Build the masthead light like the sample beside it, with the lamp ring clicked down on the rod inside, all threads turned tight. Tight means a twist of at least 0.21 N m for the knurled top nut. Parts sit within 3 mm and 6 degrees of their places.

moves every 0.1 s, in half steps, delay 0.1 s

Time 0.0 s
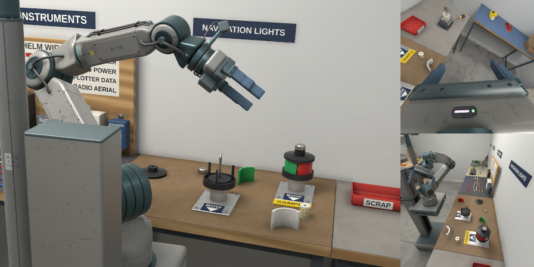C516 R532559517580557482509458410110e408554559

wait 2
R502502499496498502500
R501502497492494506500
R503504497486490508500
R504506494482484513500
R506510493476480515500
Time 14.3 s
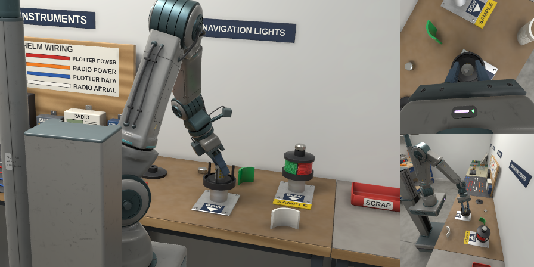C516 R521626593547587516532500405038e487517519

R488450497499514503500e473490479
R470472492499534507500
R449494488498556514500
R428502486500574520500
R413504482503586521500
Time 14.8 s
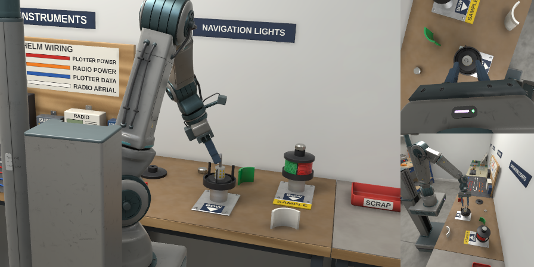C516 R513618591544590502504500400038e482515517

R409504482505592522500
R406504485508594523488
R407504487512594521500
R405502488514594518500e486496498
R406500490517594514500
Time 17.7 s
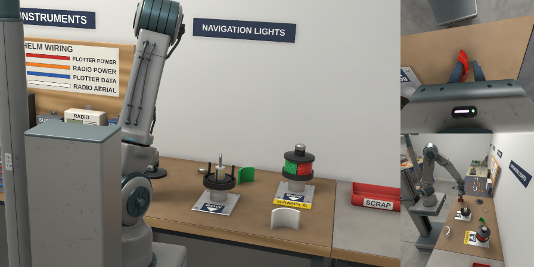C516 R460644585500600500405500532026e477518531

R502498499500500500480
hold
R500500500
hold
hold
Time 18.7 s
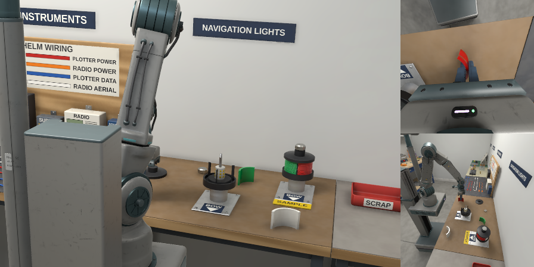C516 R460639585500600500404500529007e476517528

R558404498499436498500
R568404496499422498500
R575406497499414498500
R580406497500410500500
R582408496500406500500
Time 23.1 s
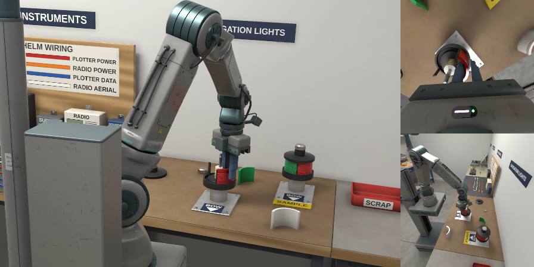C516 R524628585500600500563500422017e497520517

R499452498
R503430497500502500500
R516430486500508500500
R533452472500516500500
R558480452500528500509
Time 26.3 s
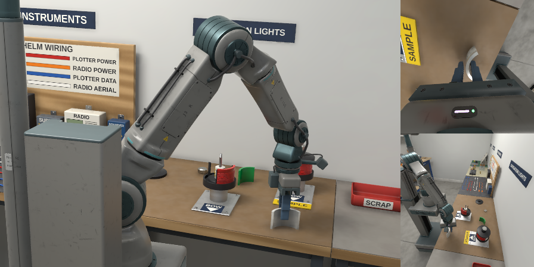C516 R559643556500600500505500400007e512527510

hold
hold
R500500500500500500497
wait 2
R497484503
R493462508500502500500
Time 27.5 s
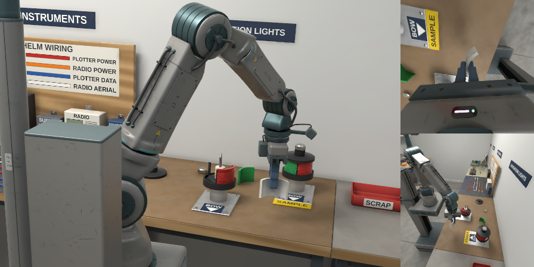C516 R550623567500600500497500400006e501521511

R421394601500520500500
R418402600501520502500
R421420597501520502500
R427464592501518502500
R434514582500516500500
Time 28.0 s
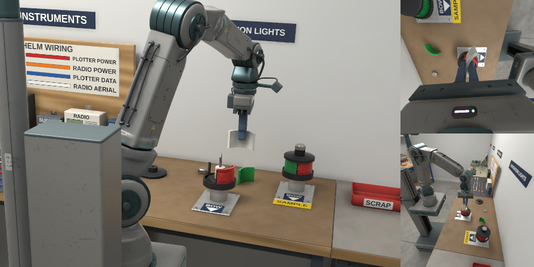C516 R530600592500600500480500402006e489517517

R451556561500512500500
R469574538500508500500
R488566516
R496544506
R500520500
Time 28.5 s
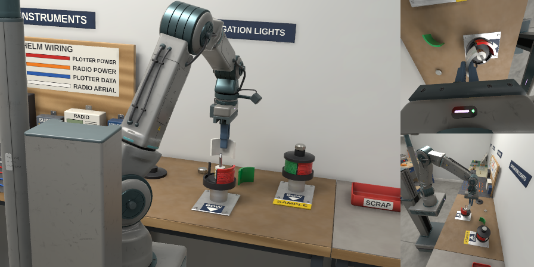C516 R520613603500600499473499404006e493521526

R500506500
hold
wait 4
R502510499500498500500
R501522497500494500500
R500538496500494500500
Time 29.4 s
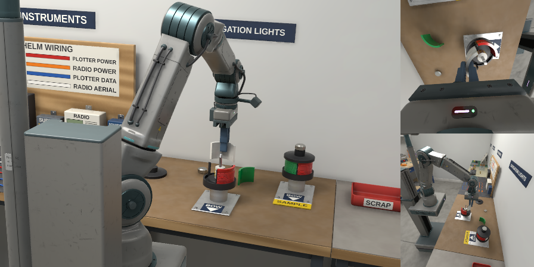C516 R520615603500600500473500404006e494521527

R499546494
R499542494
R498532496
R499524498
R499520498
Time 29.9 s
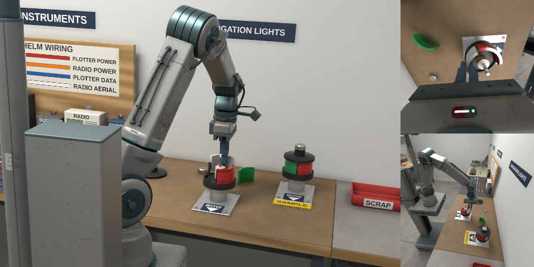C516 R520624602500600500476500403006e496523529

R500514500
R500510500
hold
hold
hold
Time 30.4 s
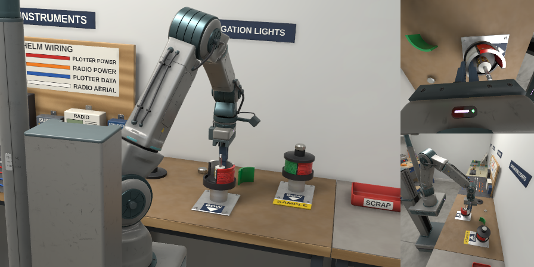C516 R520628602500600500476500403006e497524530

R500500500500498500511
hold
R500500500500500500500
hold
R500490500
R500474500
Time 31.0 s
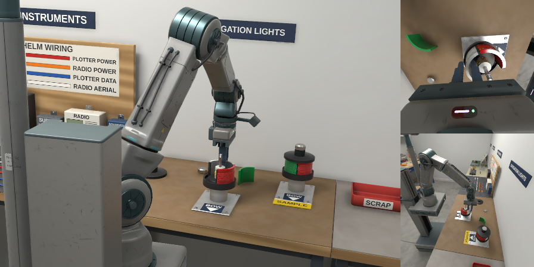C516 R520628602500600500476500403017e497524530

R501450502500506500500
R505428506500518500500
R512432517500540500500e489492494
R519454529500564500500e500504511
R523482538501584502509
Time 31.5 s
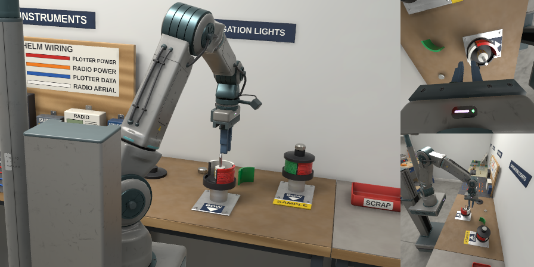C516 R522614604500600500458500409017e494522527

R526496543501596502500
R527498545500604500500
R529500546502606499500
R529502546502606499500
R529506544502604499500
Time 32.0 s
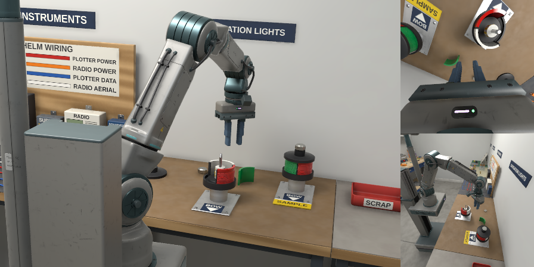C516 R528613615500600500404500472026e496526537

R529520544500604500500
R529544544500606500500
R529566544500602500500
R528582542502596499500
R522578534502578499500
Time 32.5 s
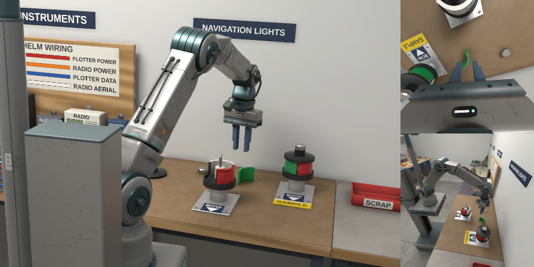C516 R535623626500600499419500558026e497535551

R514558522502554499500
R508530512502530499500
R504512505
R501502502500504500500
hold
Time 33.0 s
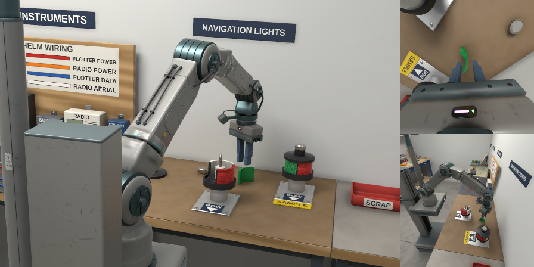C516 R538633631500600500444500583026e499542559

hold
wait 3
R500508500
R503520501500498500500
R504536500
R504546500
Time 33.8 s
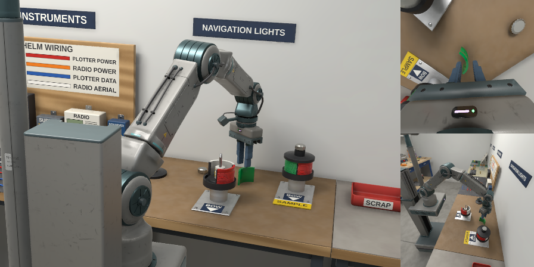C516 R538636631500600500443500582026e499543559

R502542499e514514507
R500530500
R502514499
R502504499
hold
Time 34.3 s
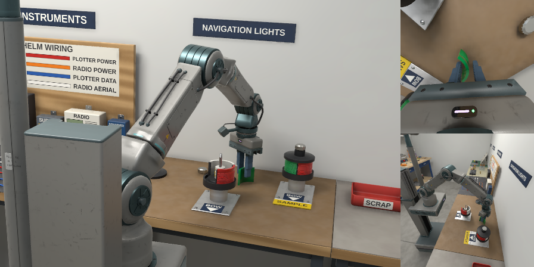C516 R539644631500600500443500582026e501546561

R500498500500500500480
hold
hold
R500500500
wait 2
R500486500
R500466500
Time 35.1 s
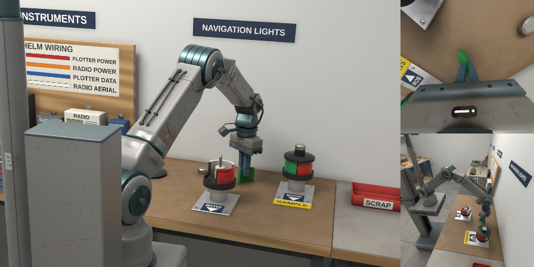C516 R539643631500600500443500582006e501546561

R499438498500498500500
R495416494500494500500
R485404481500484500500
R471398465500468500500
R454398442500448500500
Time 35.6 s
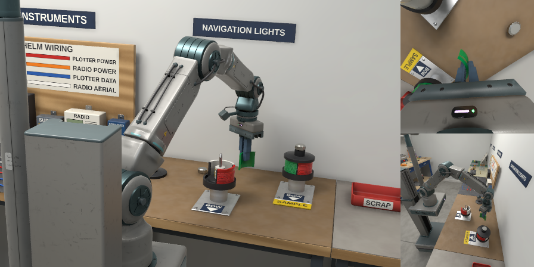C516 R538628629500600500439500579006e498540556

R440400424500432500500
R429402411498424501500
R425408406498418501500
R425432406498416501500
R428462407498418501500
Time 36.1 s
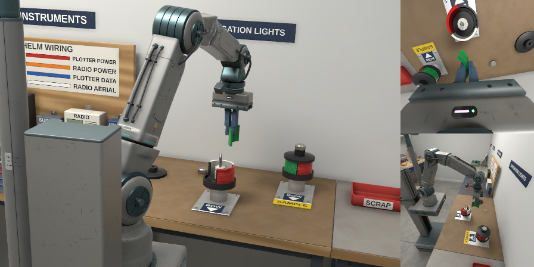C516 R523603610500600501406500534006e486521534

R434506416498426501500
R441540428498436501500
R459566448498454501500
R475572469498472501500
R490560487498486501500
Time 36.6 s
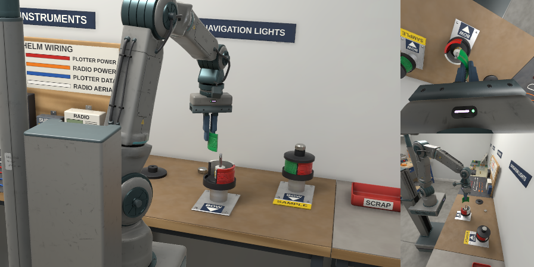C516 R508605591500600500403500475006e474513517

R497538497
R500518500
hold
hold
hold
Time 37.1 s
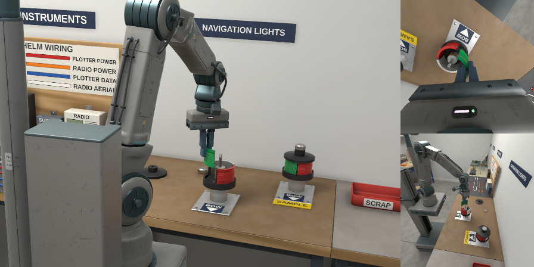C516 R507614589500600500405500469006e475514518

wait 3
R500510500500502500500
R502522499
R504538500500502500500
R508546503
R508544503
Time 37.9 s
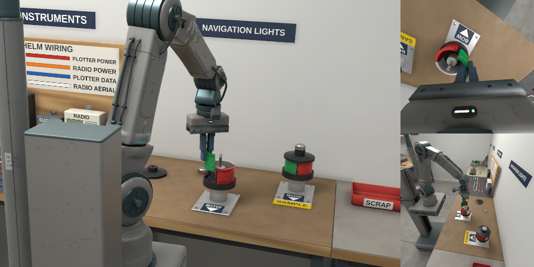C516 R507618589500600500405500470006e477515520

R505534502
R502524499
R500518500
R500514500
R500510500
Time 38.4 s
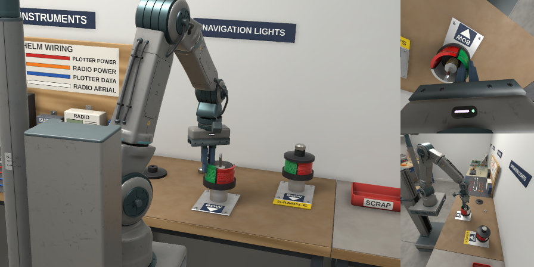C516 R508627589500600500404500470006e480516524

hold
R500502500
hold
hold
R500502500500500500511
hold
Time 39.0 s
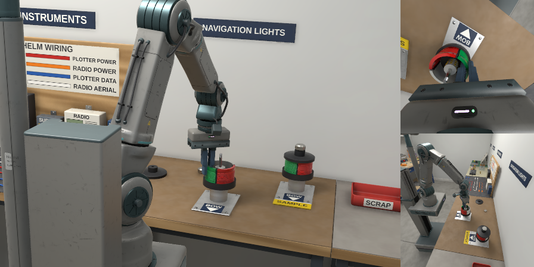C516 R508628589500600500404500470007e481517525

hold
hold
R500490500
R500476500
R500458500
R498444501500498500500
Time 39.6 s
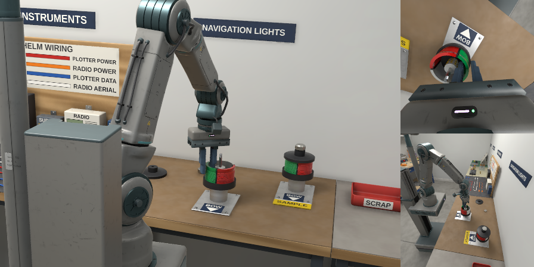C516 R508626589500600500405500470017e480516524

R493450508497490497500
R481470515489478496500
R466490531483460492500
R453498543477444488500
R443498550475434483500
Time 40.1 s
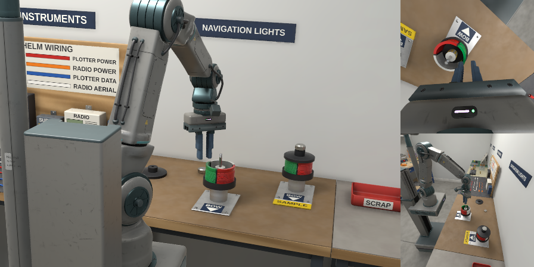C516 R505617592503600494410500456017e477515523

R440498553475428478500e503520556
R440498557478426475539e497522556
R442498561481426473500e487520554
R441498564485426472500
R441496564488426468500
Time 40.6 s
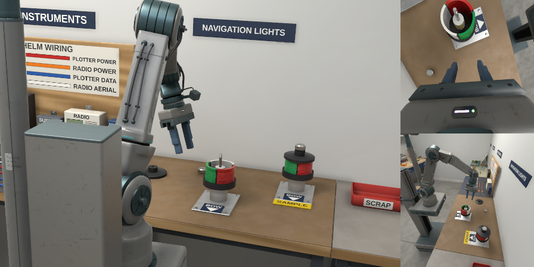C516 R490616606530594484452500412057e477520537

R442502566493426466500
R440512566498426466500
R439530569500426467500
R438552572505426467500
R437570570510428469500
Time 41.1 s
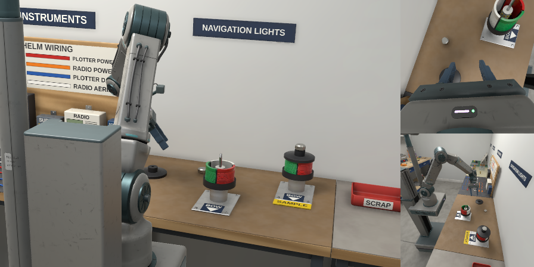C516 R475619622559580509516500401056e468524548

R439578565513434475500
R449568552513446481500
R465550535509462487500
R482528519506478493500
R494512507
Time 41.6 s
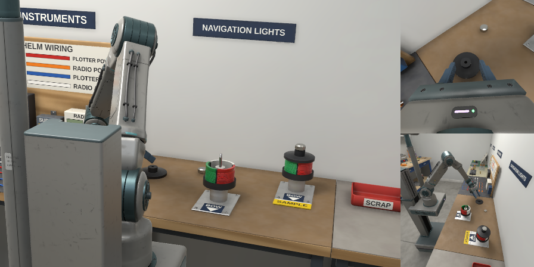C516 R461635636560565547562499422056e460532559

hold
hold
hold
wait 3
R508500503
R515500509
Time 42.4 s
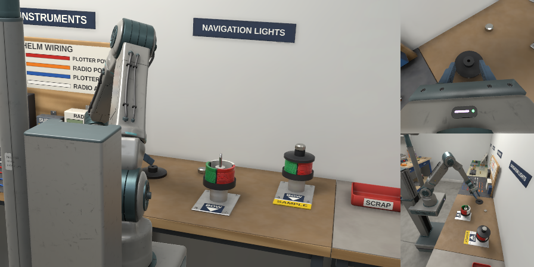C516 R461636637558564550565500424056e460533560

R527508516
R531518521e519516518
R527530516
R516536511
R506530504
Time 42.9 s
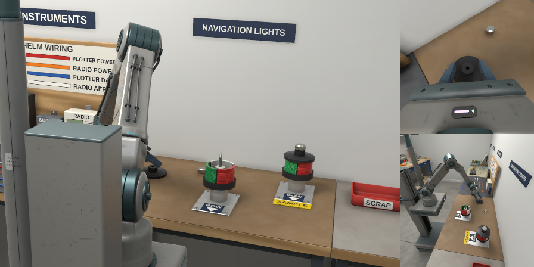C516 R467641641558564550565500424056e463536563

R501520502
hold
hold
R500500500
R500500500500500500460
R500500500500500500460
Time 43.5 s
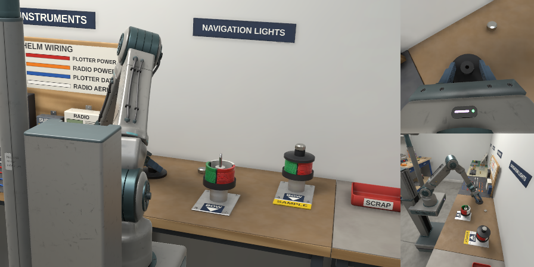C516 R467644642558564550565500424056e463538566

R500500500500500500460
R500500500500500500490
R500500500500500500490
R500500500500500500490
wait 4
R503484497500502500500
R509464491500504500500
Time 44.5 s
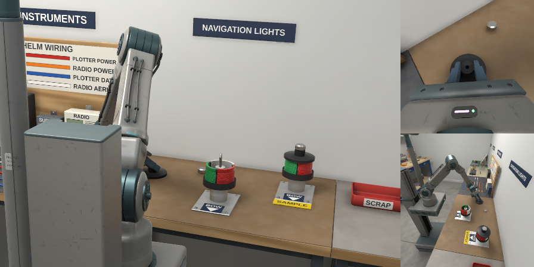C516 R467644642558564550565500424031e463538566

R525432473500514500500
R544410456500524500500
R566396433500536500500
R584394414500544500500
R593394405500550500500
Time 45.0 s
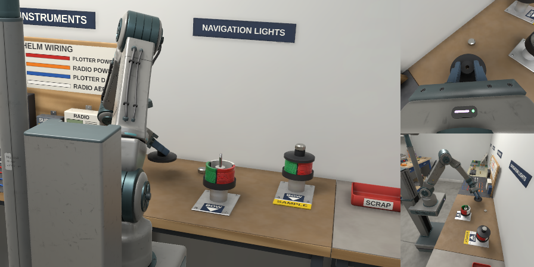C516 R477625631567564538550500413031e464528553

R595400403500552500500
R588424408499550498500
R579450416499546498500
R558476439499534498500
R537492461500522500500
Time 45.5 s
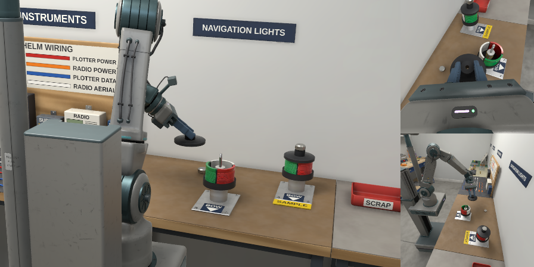C516 R499606609576564509511500401031e466518534

R518500481
hold
hold
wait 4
R507500492
R519502483
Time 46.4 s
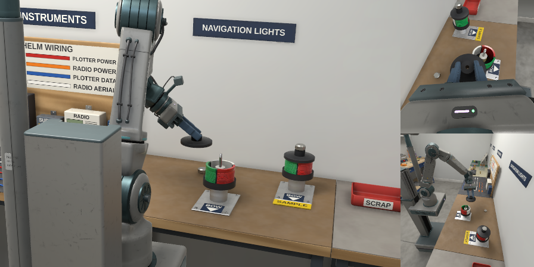C516 R502605606577564504505500400031e467517532

R538502468
R553502457
R562502448
R560504449
R546504462
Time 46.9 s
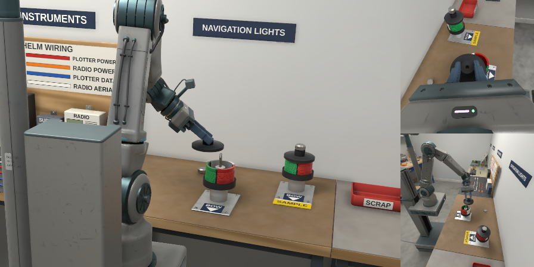C516 R512606598577564504505500400031e467515526

R531502475
R515504489
R506508495
R502510499
R501510502
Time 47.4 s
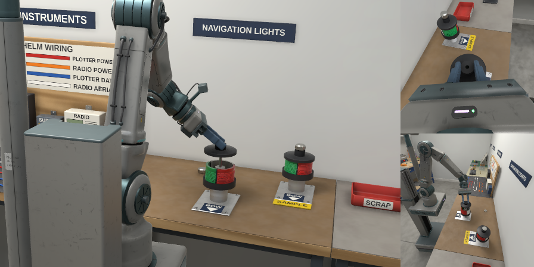C516 R520607592577564504505500400031e468514522

R503508501
R503508501
R502510499
R498510501
R498506501
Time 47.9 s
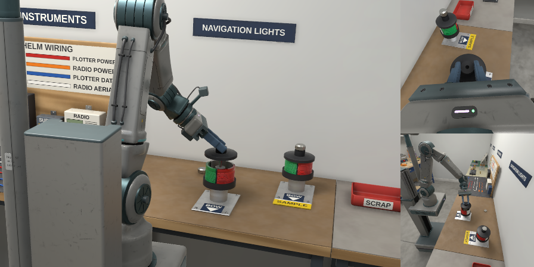C516 R520610592577564504505500400031e468515524

hold
hold
R500510500
R500518500
R500516500
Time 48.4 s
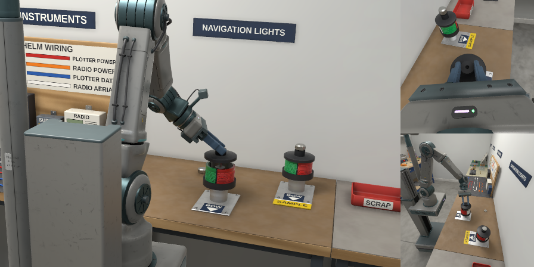C516 R520612592577564504505500400031e469515525

hold
hold
R502506499
R504502498
R500502500
R496502500
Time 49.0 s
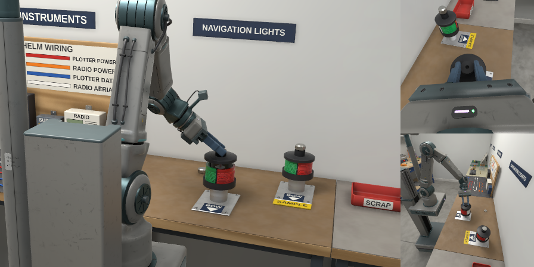C516 R520612592577564504505500400031e469515525

R495500502
R500498504
R500498500
R500500496500500500500
hold
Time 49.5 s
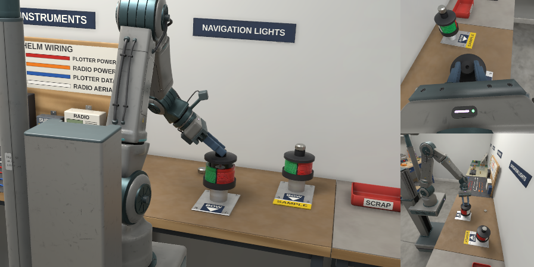C516 R520612592577564504505500400031e469515526

R500502500
R499504503
R499508503
hold
hold
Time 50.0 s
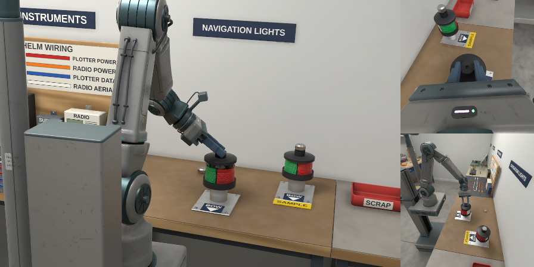C516 R520613592577564503504500400031e469515526

hold
R500506500
R500514500
R500520500
R500518500
R500514500
